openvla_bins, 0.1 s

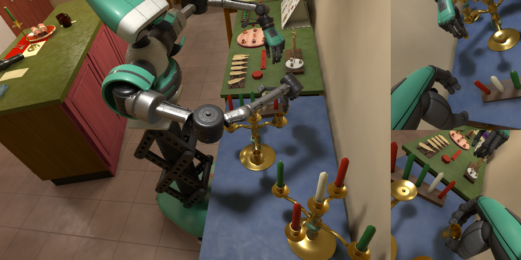R 373 -99 1131, 22 68 70, 17 -74 65, 23, tips 15 25 124, 24 63 125, 6 64 125, -10 42 56, -22 42 51. L 366 -342 1292, 22 68 70, -31 -63 71, 42, tips 16 -18 124, 23 -75 125, 6 -75 125, -10 -40 66, -21 -39 60. Base. Camera 1022, -22 -68 -70

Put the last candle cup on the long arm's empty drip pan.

118 124 131 125 119 118 21 128 128 128 128 128 128 128 128 128 128 128 128 128 128 128 128 128 128 128 128 128 112 128 128 128 128 128 128 128 128 128 128 128 128 128 128 128 128 128 128
